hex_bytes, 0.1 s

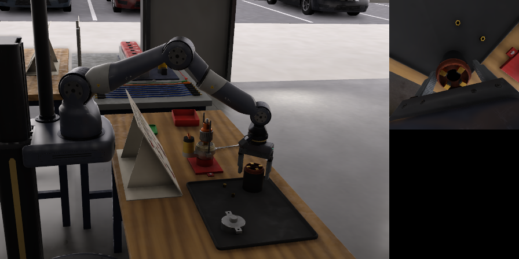R 240 717 1435, -1 100 0, -91 -1 42, 88. Base. Camera 783, 2 36 93, 100 -4 0

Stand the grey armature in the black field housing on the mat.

7FD80C717800800800321800800800
